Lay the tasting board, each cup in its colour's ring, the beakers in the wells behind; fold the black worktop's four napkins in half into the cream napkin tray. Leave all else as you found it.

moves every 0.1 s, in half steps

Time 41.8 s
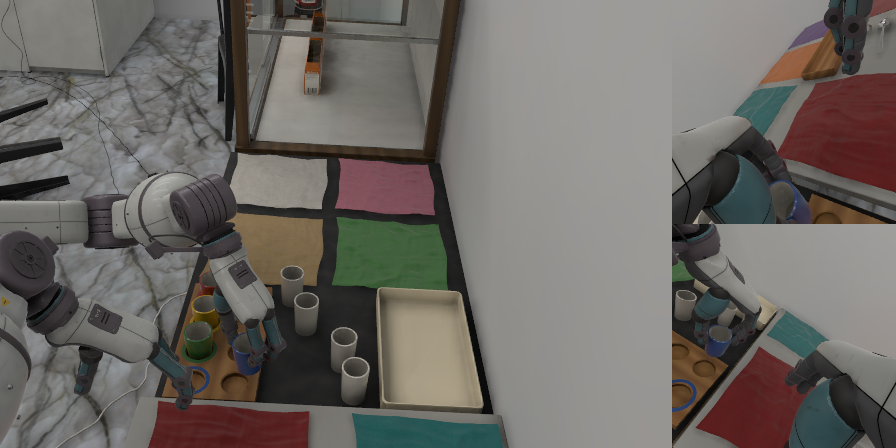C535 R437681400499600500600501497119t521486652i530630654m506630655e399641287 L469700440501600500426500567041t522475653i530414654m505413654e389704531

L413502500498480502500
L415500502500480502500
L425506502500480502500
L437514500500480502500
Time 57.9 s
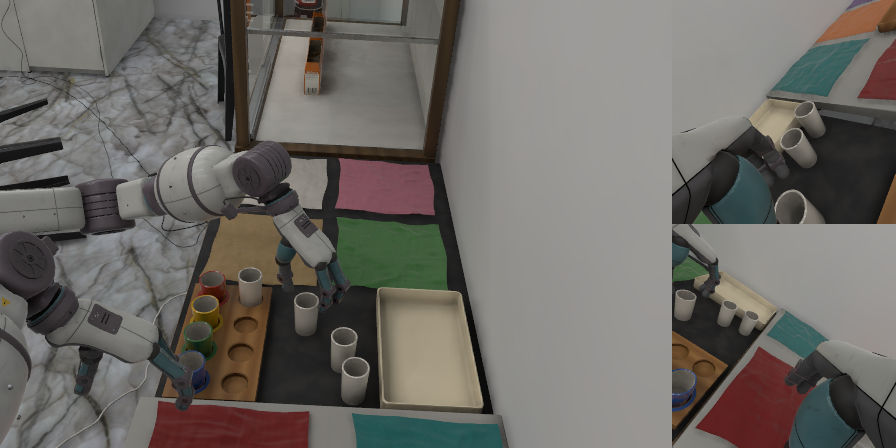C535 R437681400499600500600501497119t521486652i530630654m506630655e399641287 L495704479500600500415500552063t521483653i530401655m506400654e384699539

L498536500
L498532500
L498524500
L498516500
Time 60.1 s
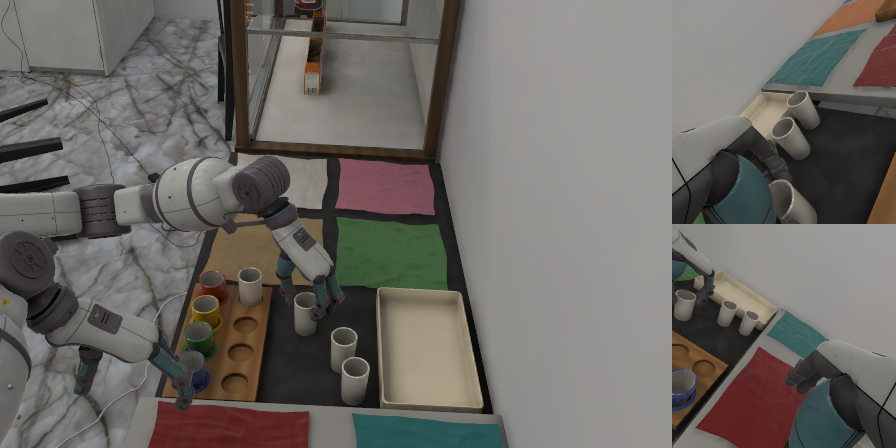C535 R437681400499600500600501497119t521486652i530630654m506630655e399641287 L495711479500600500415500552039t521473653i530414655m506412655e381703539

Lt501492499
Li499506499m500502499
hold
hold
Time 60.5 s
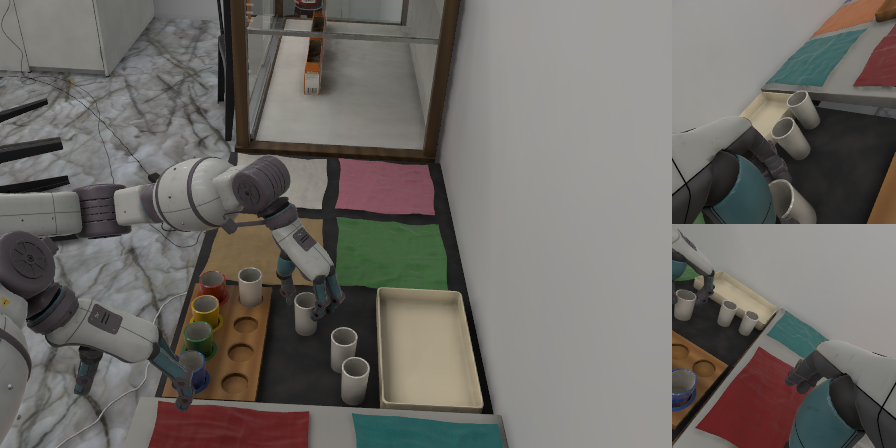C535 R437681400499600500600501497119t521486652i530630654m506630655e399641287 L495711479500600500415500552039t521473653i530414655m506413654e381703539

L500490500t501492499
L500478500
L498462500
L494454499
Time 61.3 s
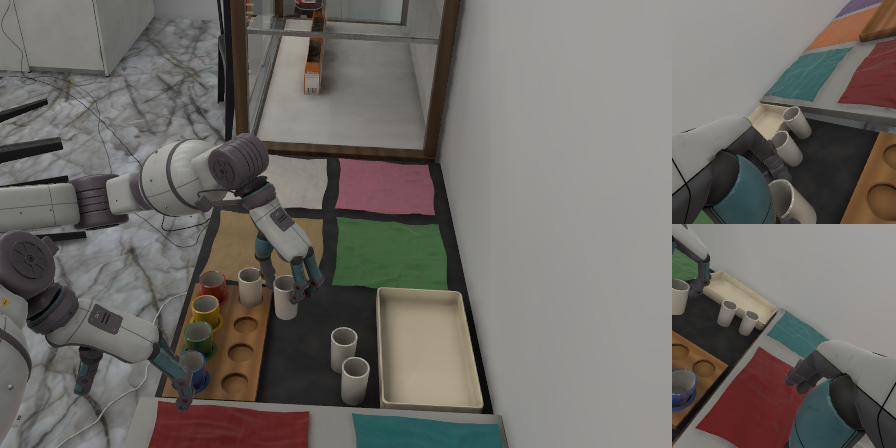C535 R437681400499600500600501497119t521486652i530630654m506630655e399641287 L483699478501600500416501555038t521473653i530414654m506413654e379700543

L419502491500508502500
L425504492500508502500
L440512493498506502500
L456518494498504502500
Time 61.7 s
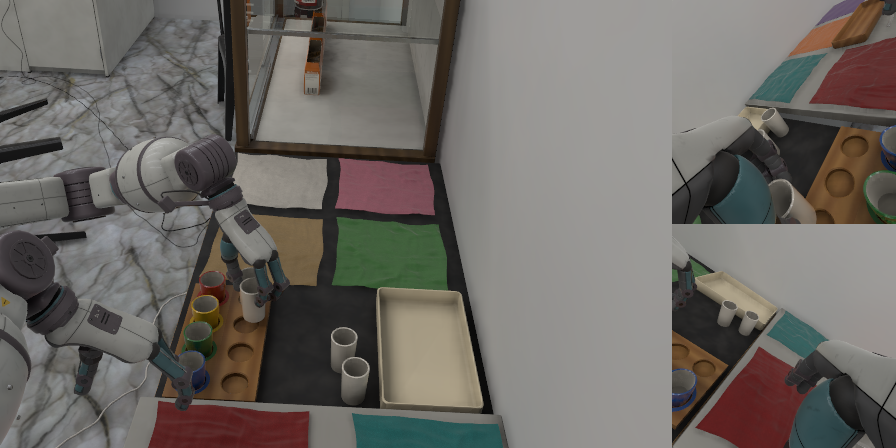C535 R437681400499600500600501497119t521486652i530630654m506630655e399641287 L468701476501600500419501559038t521473653i530414654m506413654e369700551

L473522497
L487520498
L498512500
L500504500
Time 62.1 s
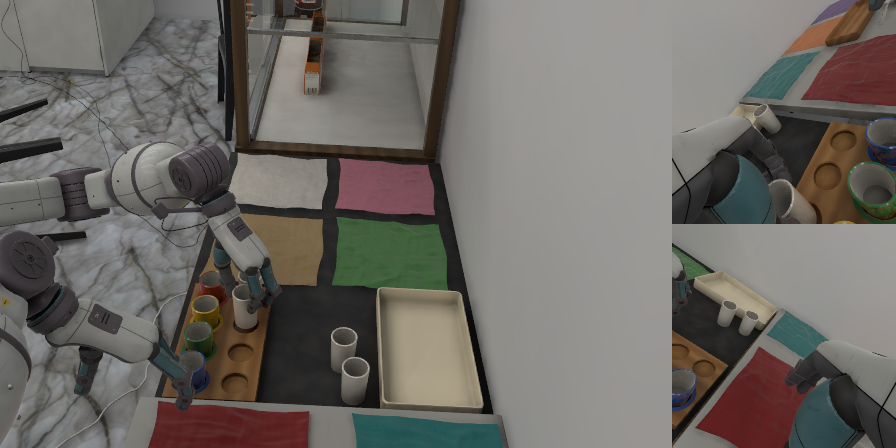C535 R437681400499600500600501497119t521486652i530630654m506630655e399641287 L466704476500600500420500559038t521473653i530414654m506413654e366702553

hold
hold
L500504500
L500510500
L500514500
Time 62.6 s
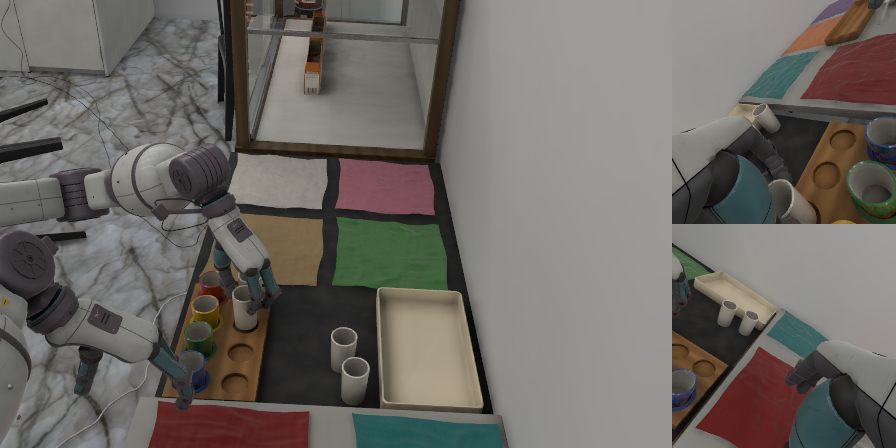C535 R437681400499600500600501497119t521486652i530630654m506630655e399641287 L465705476500600500420500559038t521473653i530414654m506413654e365702553

L500514500
L500514500
L500512500
hold
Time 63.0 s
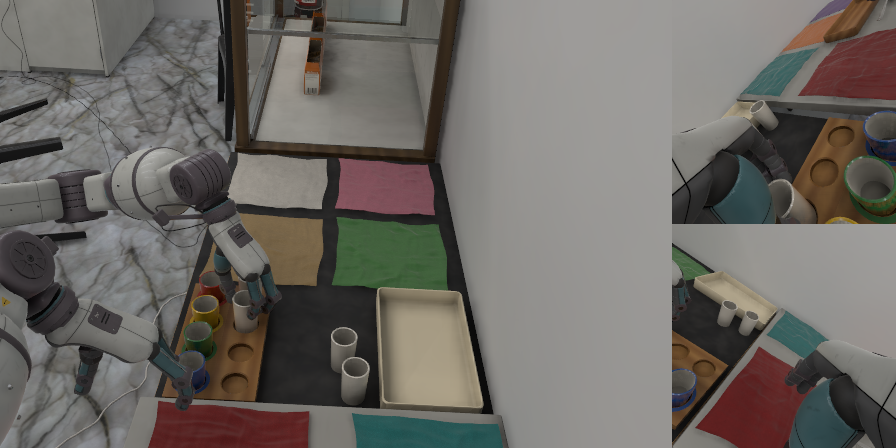C535 R437681400499600500600501497119t521486652i530630654m506630655e399641287 L466708476500600500420500559038t521473653i530414654m506413654e364703553

L500502500
hold
hold
Lt500493499i500505499m500502500
Lt500498500i500502500m500501500
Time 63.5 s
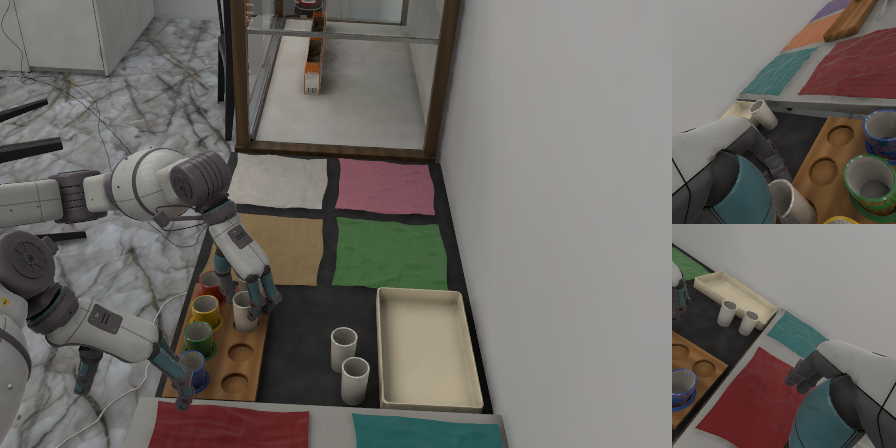C535 R437681400499600500600501497119t521486652i530630654m506630655e399641287 L466708476500600500420500559039t521473653i530414654m506413654e364703553

Lt500501500i500499500m500499500
hold
Li500499500m500499500
Lt500501500i500499500m500499500
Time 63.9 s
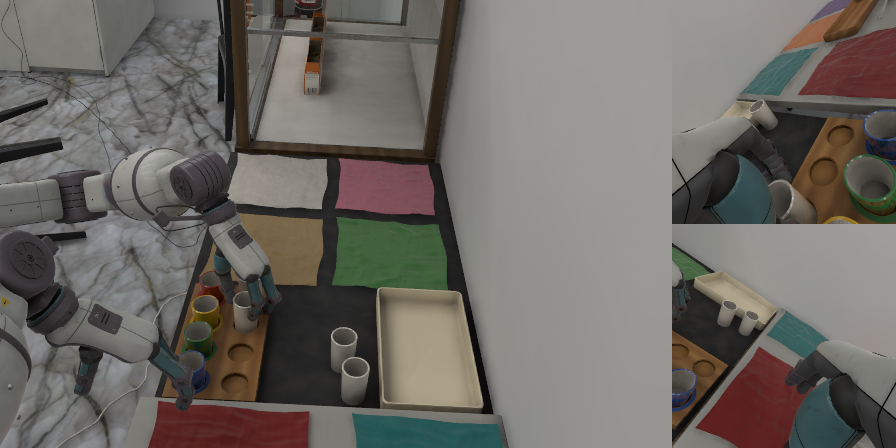C535 R437681400499600500600501497119t521486652i530630654m506630655e399641287 L466708476500600500420500559042t521474653i530413655m506412654e364703553

Lt500503500i500497500m500497500
Lt500507500i500492500m500493500
Lt500509500i500490500m500490500
Lt500506500i500492500
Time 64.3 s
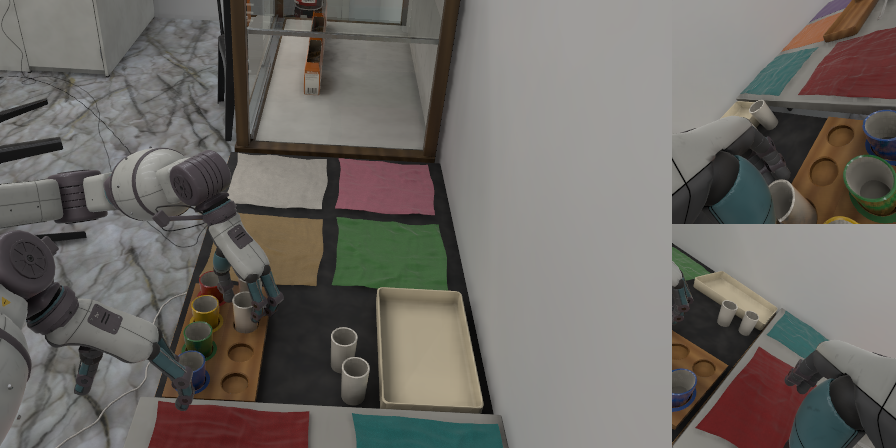C535 R437681400499600500600501497119t521486652i530630654m506630655e399641287 L466708476500600500420500559058t521482653i530404655m506403654e364703553

hold
hold
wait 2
L500488500t500501500i500499500
L500474500
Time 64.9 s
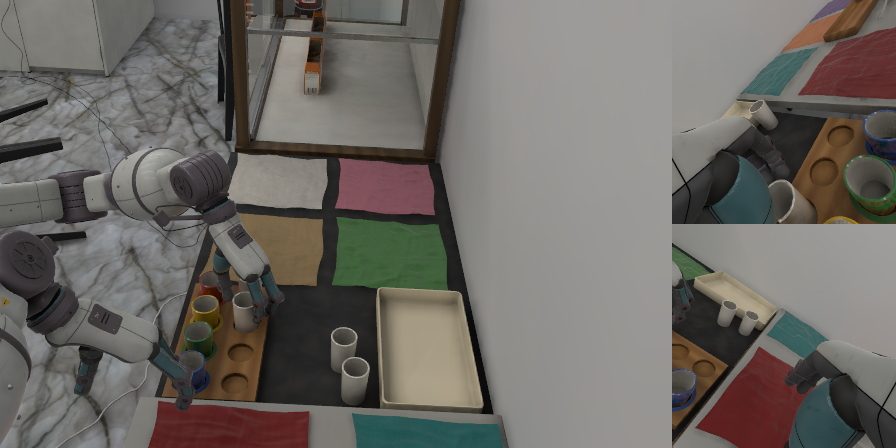C535 R437681400499600500600501497119t521486652i530630654m506630655e399641287 L466708476500600500420500559062t521483653i530401655m506401654e364703553

L500460500
L502452500
L517446493500496500500
L536450485500492500500
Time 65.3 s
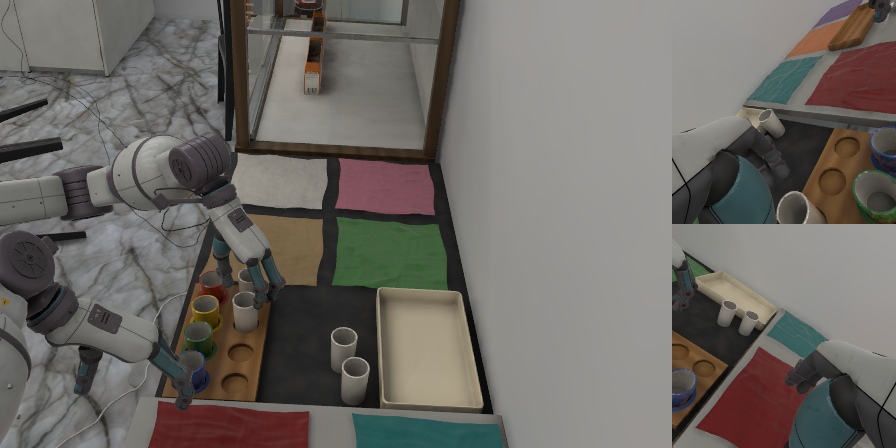C535 R437681400499600500600501497119t521486652i530630654m506630655e399641287 L466699476500600500419500559063t521484653i530401655m506401654e369700551

L556468475500488500500
L571488468500482500500
L579500467502480500500
L581502466502480498500
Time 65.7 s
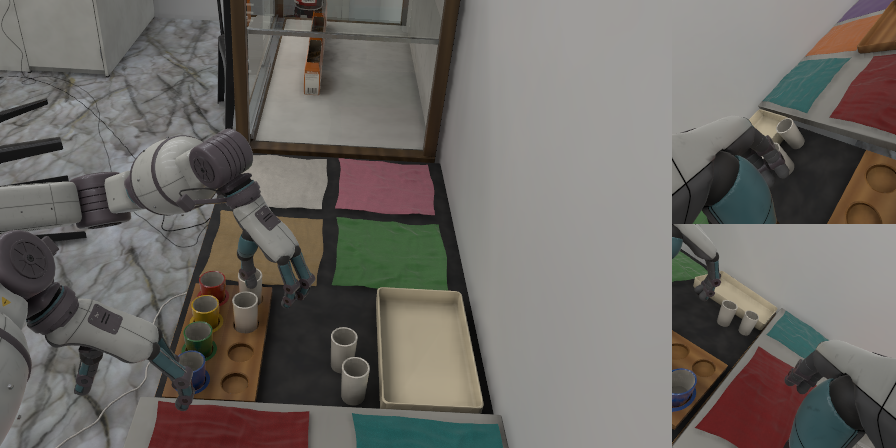C535 R437681400499600500600501497119t521486652i530630654m506630655e399641287 L481694470499600500413499549063t521484653i530401655m506401654e382698541

L579500465500480498500
L579500465500480498500
L579500467502482498500
L579502467502482498500e547482446
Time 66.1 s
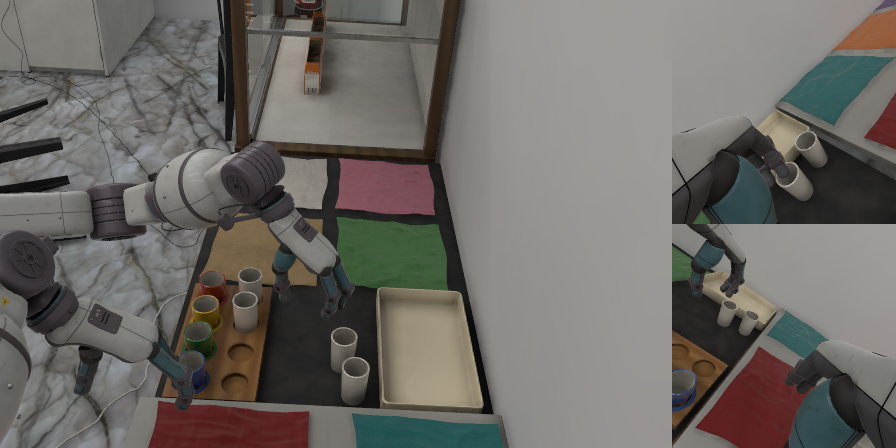C535 R437681400499600500600501497119t521486652i530630654m506630655e399641287 L498693463499600500407499536063t521484653i530401655m506401654e394696529

L572504470502480498500
L560506474502480498500
L545518481500486498500
L532528486
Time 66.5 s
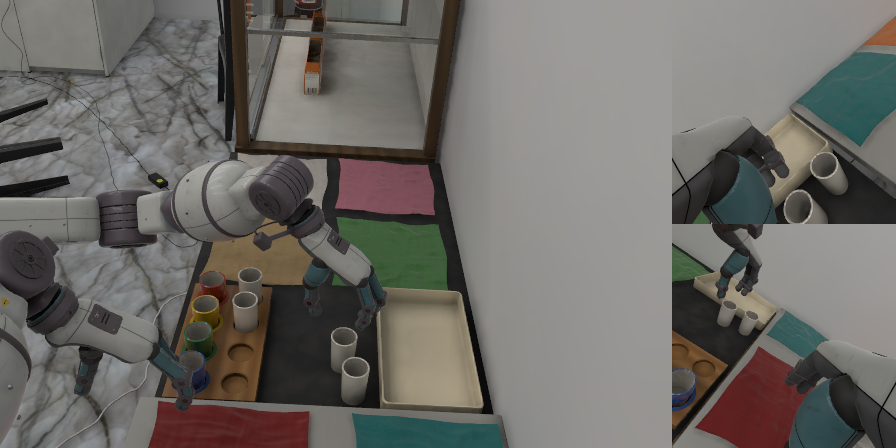C535 R437681400499600500600501497119t521486652i530630654m506630655e399641287 L511695457499600500403499524063t521484653i530401655m506401654e402693519

L519530494
L508522499
L500512500
hold
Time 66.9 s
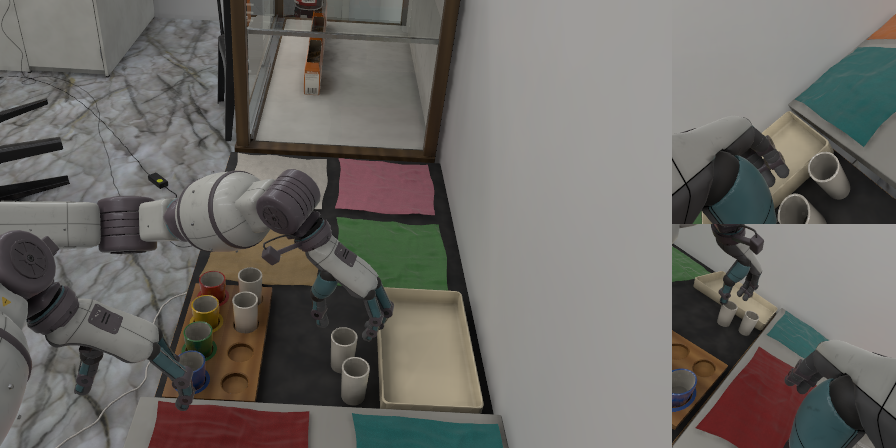C535 R437681400499600500600501497119t521486652i530630654m506630655e399641287 L513700456499600500403499523063t521484653i530401655m506401654e402695517

hold
hold
L500508502
L500518502
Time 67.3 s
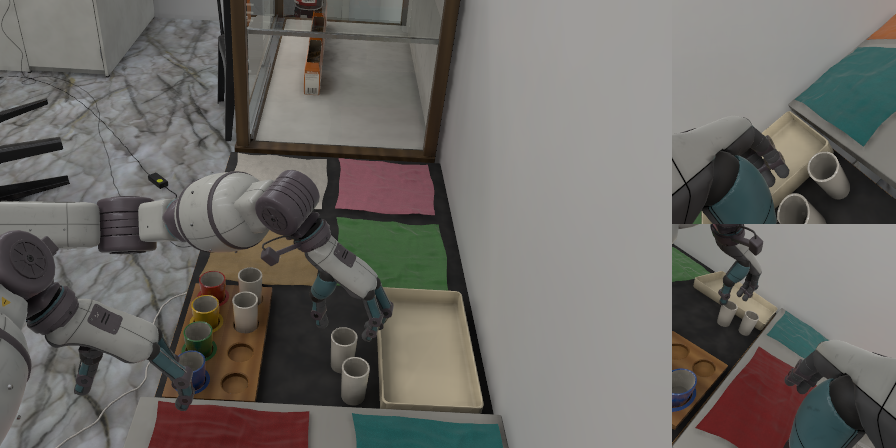C535 R437681400499600500600501497119t521486652i530630654m506630655e399641287 L513700456500600500403500523063t521484653i530401655m506401654e402696517

L500526502
L500532500
L498534500
L498532500
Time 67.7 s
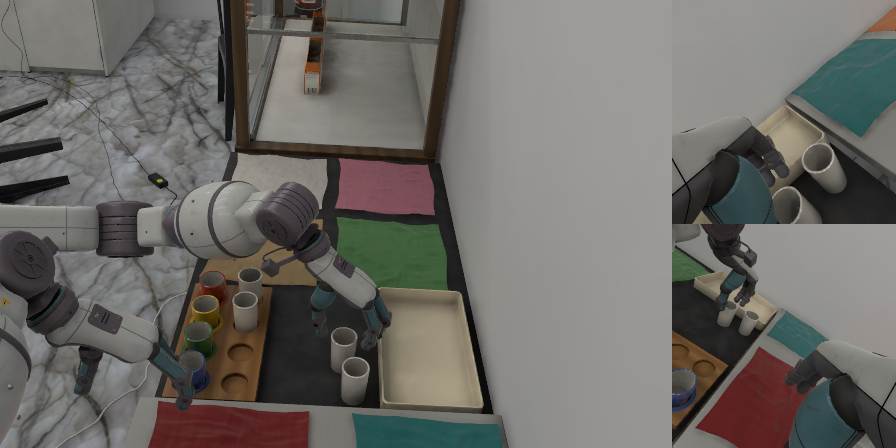C535 R437681400499600500600501497119t521486652i530630654m506630655e399641287 L513707456500600500403500523063t521484653i530401655m506401654e400699518

L500524502
L500516502
L500508500
hold
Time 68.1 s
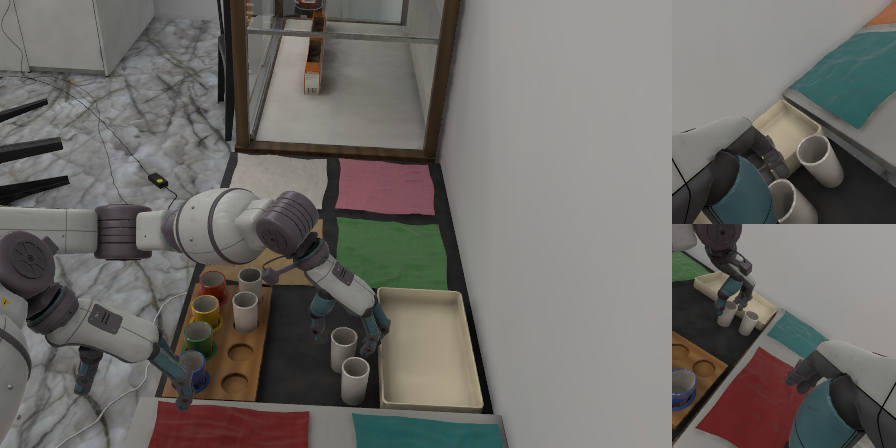C535 R437681400499600500600501497119t521486652i530630654m506630655e399641287 L513711456500600500403500523063t521484653i530401655m506401654e399701518

hold
hold
Lt500496500i500504500m500503500
Lt500495500i500505500m500505500
Lt500495500i500505500m500505500
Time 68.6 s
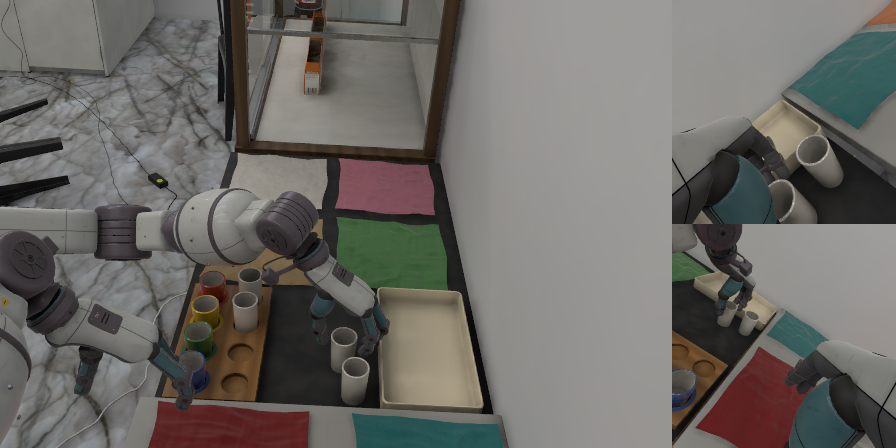C535 R437681400499600500600501497119t521486652i530630654m506630655e399641287 L513711456500600500403500523055t521480653i530404655m506404654e399701518

Lt500496500i500505500m500505500
Lt500496500i500505500m500505500
Lt500496500i500505500m500505500
Lt500496500i500505500m500505500
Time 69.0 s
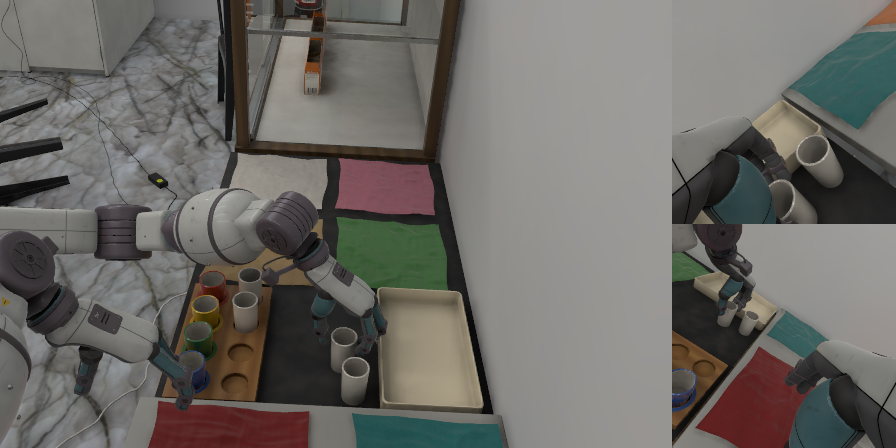C535 R437681400499600500600501497119t521486652i530630654m506630655e399641287 L513711456500600500403500523046t521476653i530410655m506410654e399701518

Lt500496500i500505500m500505500
Lt500495500i500505500m500505500
Lt500501500i499500500m500505500
Lt500496499i500502499m500500499
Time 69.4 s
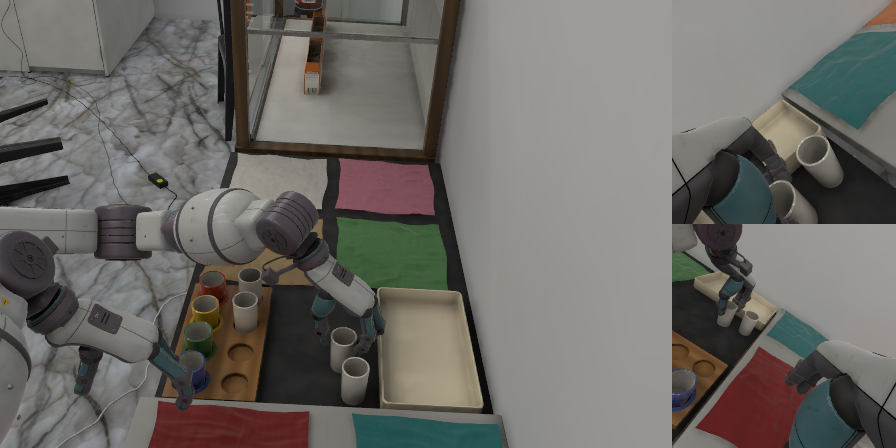C535 R437681400499600500600501497119t521486652i530630654m506630655e399641287 L513711456500600500403500523041t521475654i530413655m506415655e399701518

Lt501492498i500504499m500500499
hold
Li500505499m500502500
Lt500493499
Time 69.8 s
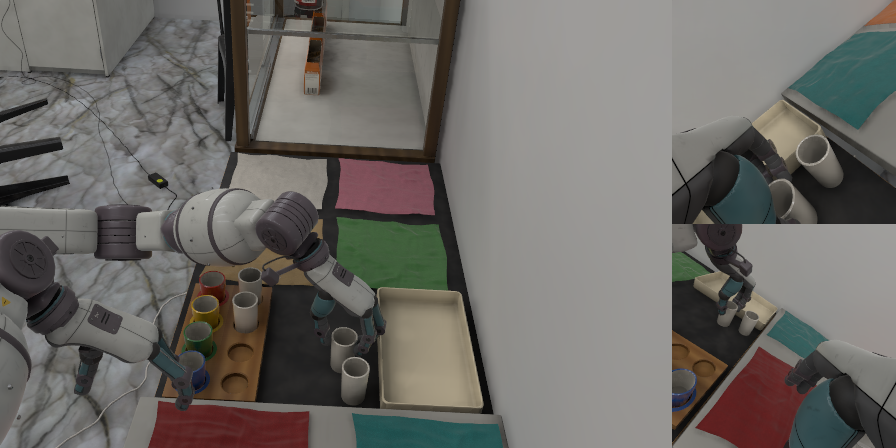C535 R437681400499600500600501497119t521486652i530630654m506630655e399641287 L513711456500600500403500523040t522473653i530413655m505414654e399701518

Lt500492499i499506499m500503499
Lt500491499i499507499
hold
hold
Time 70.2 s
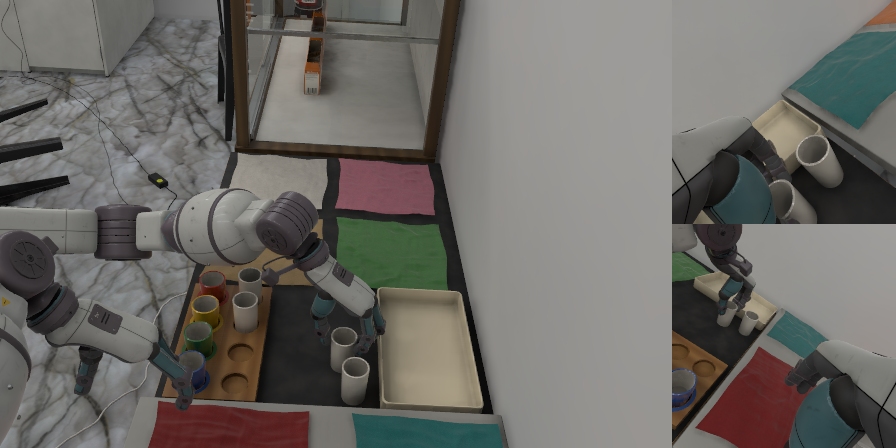C535 R437681400499600500600501497119t521486652i530630654m506630655e399641287 L513711456500600500403500523039t521473653i530414655m505414654e399701518

L500490500
L500476500
L498460500
L492452500
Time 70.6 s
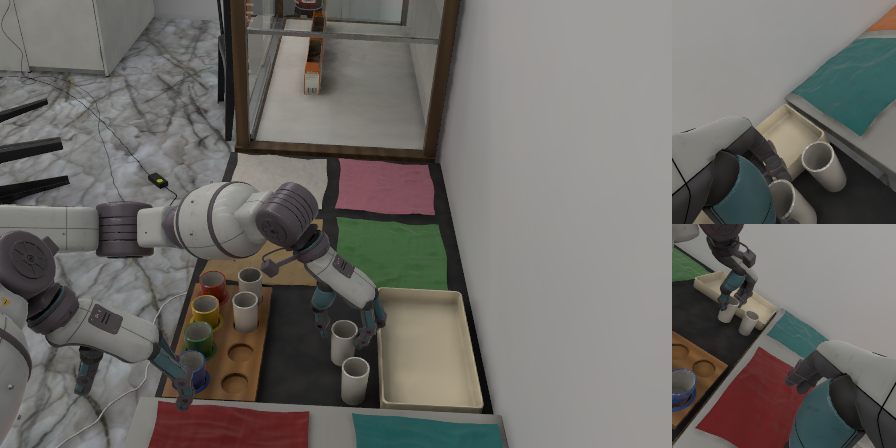C535 R437681400499600500600501497119t521486652i530630654m506630655e399641287 L513705456500600500403500523039t521473653i530414655m505414654e400699518

L470456502500508500500e496480521
L447470502500514500500
L427484503500518500500
L415494504500520500500
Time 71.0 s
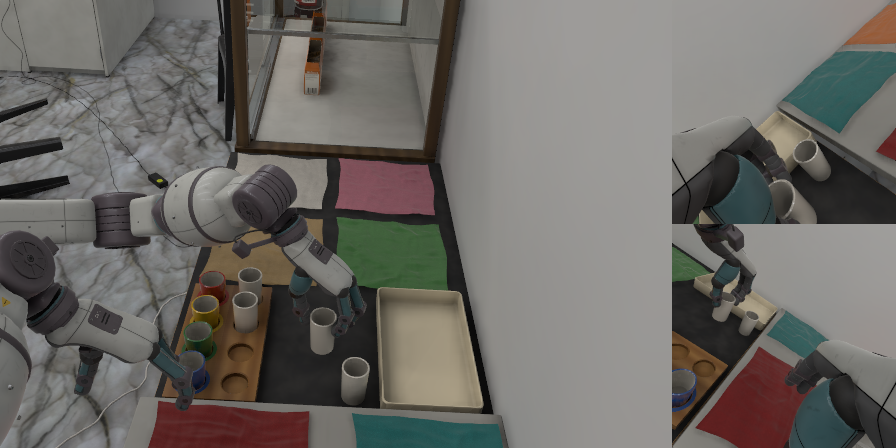C535 R437681400499600500600501497119t521486652i530630654m506630655e399641287 L501699457500600500406500533039t521473653i530414655m505414654e397698524

L409500503500522500500
L409500503500522502500
L411502502498522502500
L413502502498522502500
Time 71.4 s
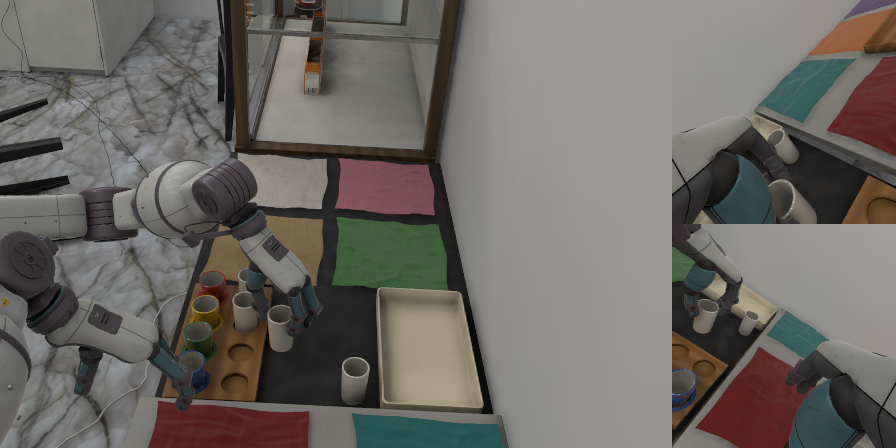C535 R437681400499600500600501497119t521486652i530630654m506630655e399641287 L482699457501600500412501548039t521473653i530414655m505414654e387702535

L419502501498524502500
L431504501500524502500e464500535
L443512500501516504500
L456518502
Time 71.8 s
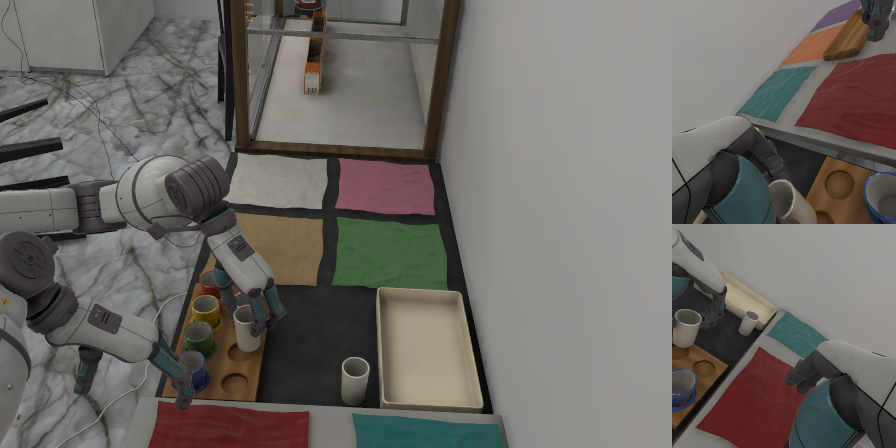C535 R437681400499600500600501497119t521486652i530630654m506630655e399641287 L468701458501600501419500559039t521473653i530414655m505414654e378702542

L474522501498502502500
L490518500
L496512499
hold
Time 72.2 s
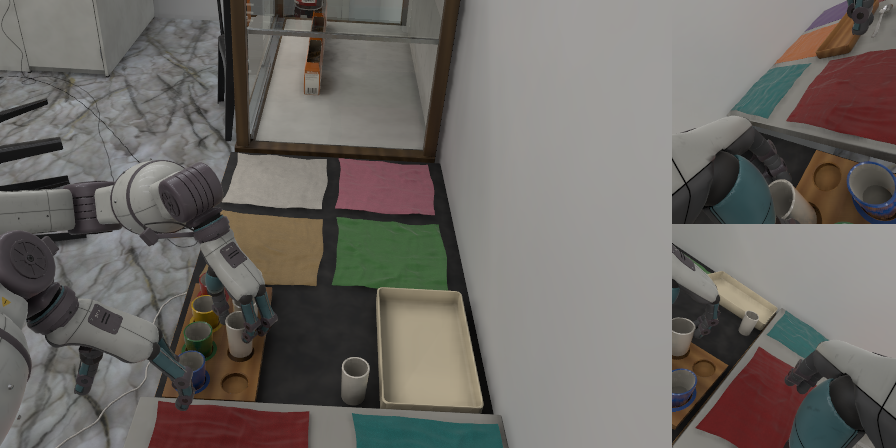C535 R437681400499600500600501497119t521486652i530630654m506630655e399641287 L465704458500600500420500559039t521473653i530414655m505414654e375704544

hold
hold
L502504502
L502510502
L500514502
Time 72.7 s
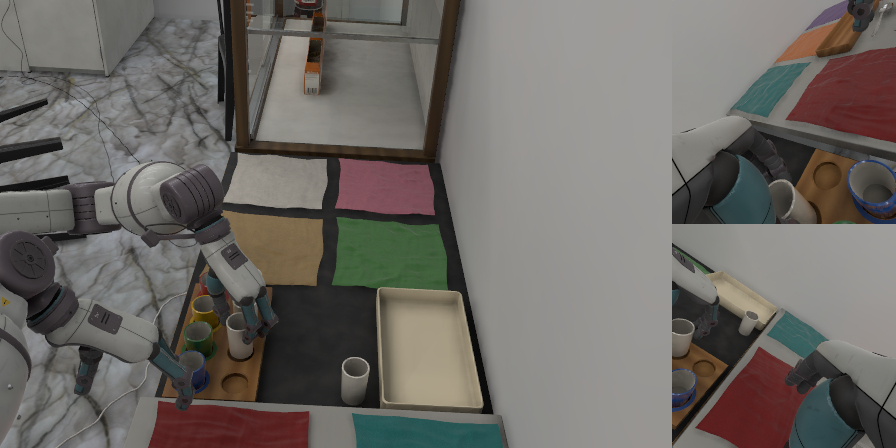C535 R437681400499600500600501497119t521486652i530630654m506630655e399641287 L465705458500600500420500559039t521473653i530414655m505414654e375705544

L500514500
L500514500
L500512500
hold
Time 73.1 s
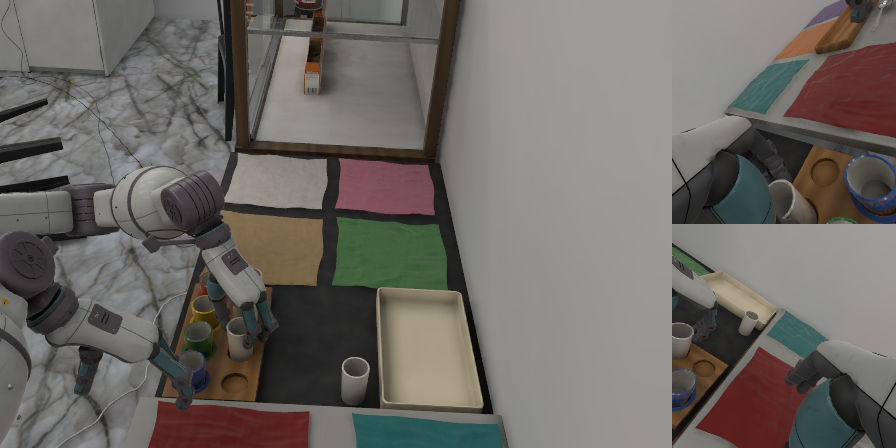C535 R437681400499600500600501497119t521486652i530630654m506630655e399641287 L465708458500600500420500559039t521473653i530414655m505414654e374706545

L500502500
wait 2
Lt500493499i500505499
Lt500498500i500502500m500501500
Lt500501500i500499500m500499500
hold
Lt500501500i500499500m500499500
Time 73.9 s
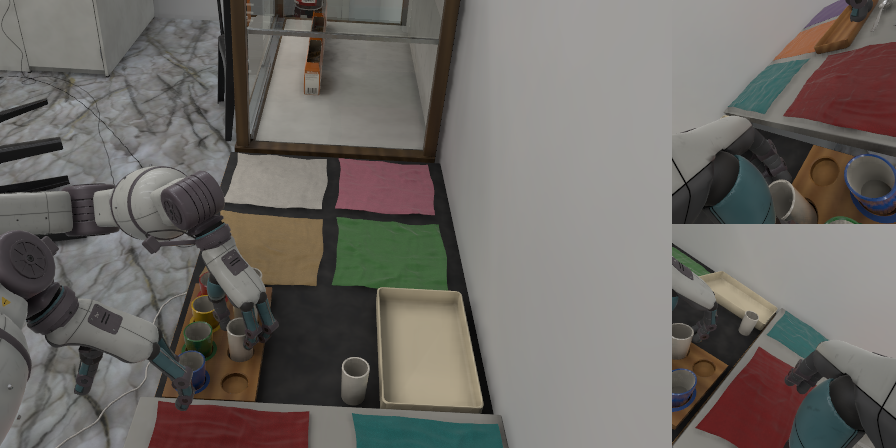C535 R437681400499600500600501497119t521486652i530630654m506630655e399641287 L466708458500600500420500559042t521475653i530412655m505413654e373706545

Li500499500m500499500
Lt500503500i500497500m500497500
Lt500506500i500492500m500492500
Lt500508500i500490500m500490500
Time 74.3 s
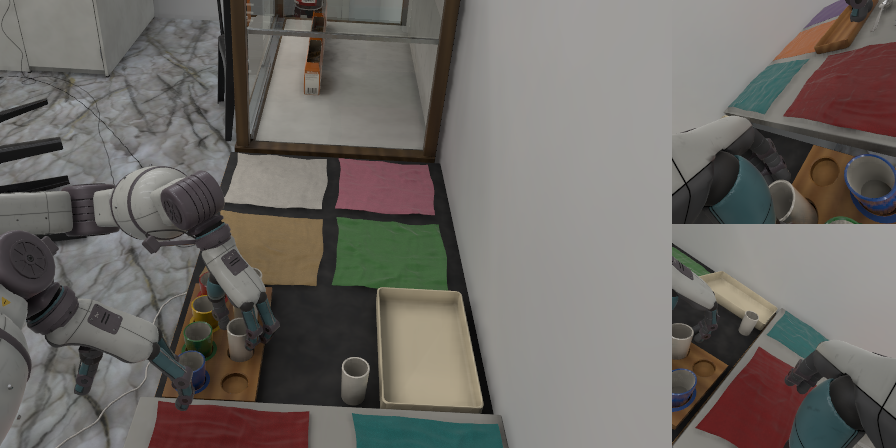C535 R437681400499600500600501497119t521486652i530630654m506630655e399641287 L465708458500600500420500559049t521478653i530408655m505409654e373706545

Lm500492500
Lt501503500
Lm501498500
hold
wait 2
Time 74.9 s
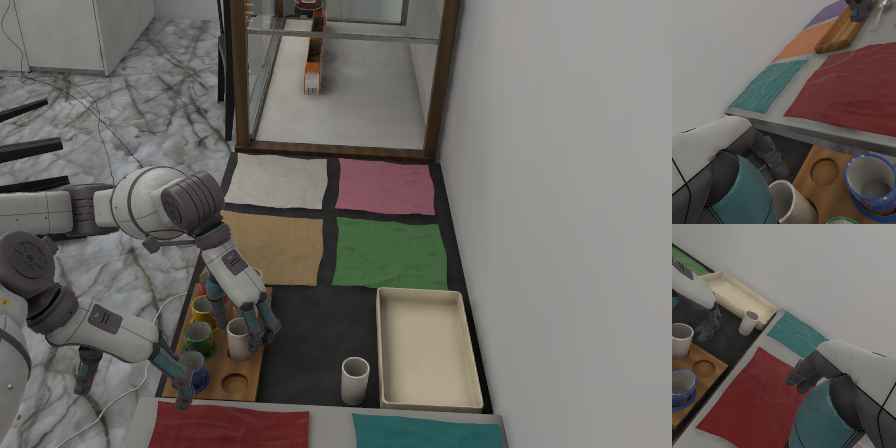C535 R437681400499600500600501497119t521486652i530630654m506630655e399641287 L465708458500600500420500559062t521484653i530401655m506401654e373706545

L500488500i500499500m500499500
L500474500
L500458500
L504448497
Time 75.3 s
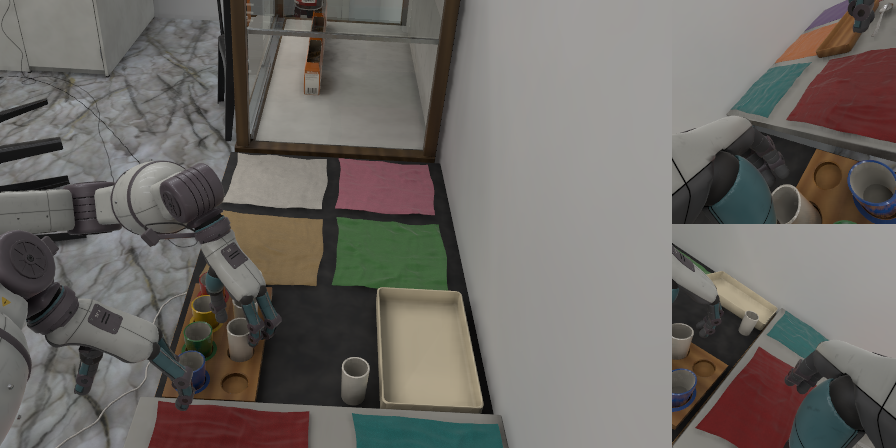C535 R437681400499600500600501497119t521486652i530630654m506630655e399641287 L465705458500600500420500559063t521484653i530401655m506400654e375704544

L521444490
L543452482500498500500
L565472476
L578490471500496500500
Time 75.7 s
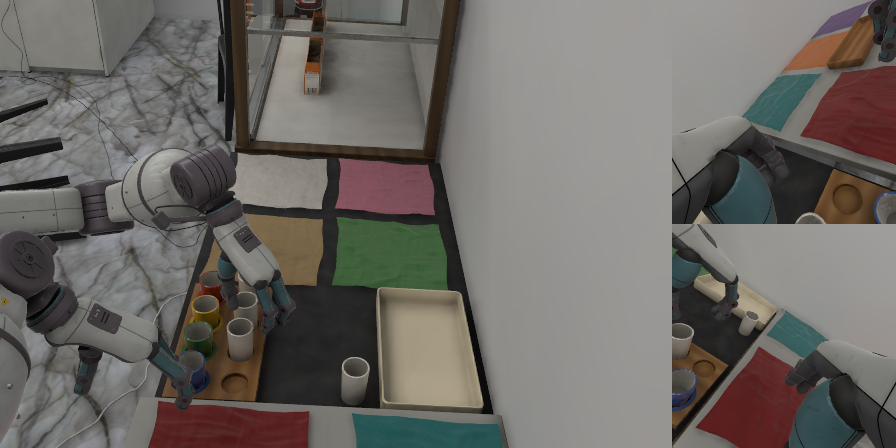C535 R436681400499600500600501497119t521486652i530630654m506630655e399641287 L474694455500600500419500559063t521484653i530401655m506400654e385700537

L584500468500496500500
L584500468500496500500
L584500468502496498500
L584502468502496498500
